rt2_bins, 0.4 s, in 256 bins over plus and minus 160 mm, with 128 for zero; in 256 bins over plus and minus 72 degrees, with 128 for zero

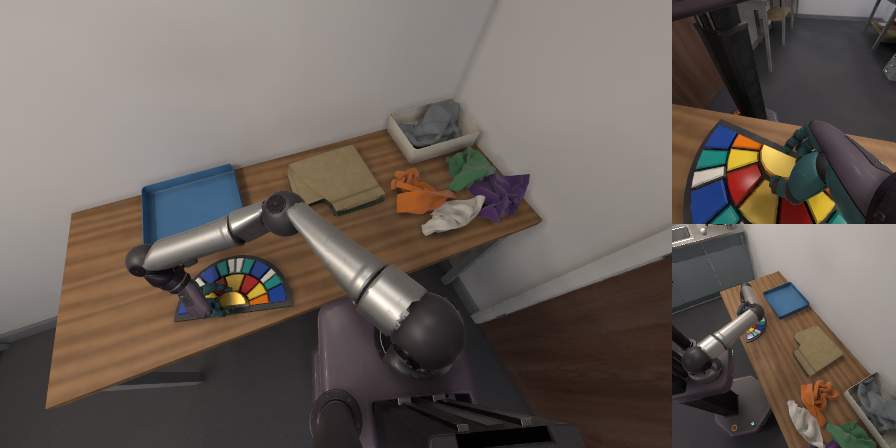R 217 440 39, 27 -49 -83, -96 -18 -21, 22, tips 15 21 124, 15 72 125, 6 45 63, -10 42 56, -22 42 51. Base. Camera 8 152 803, 49 -4 -87, -7 -100 0

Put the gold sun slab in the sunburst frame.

0 126 126 124 127 128 127 238 128 128 128 128 128 128 128 128 128 128 128 128 128 128 128 128 128 128
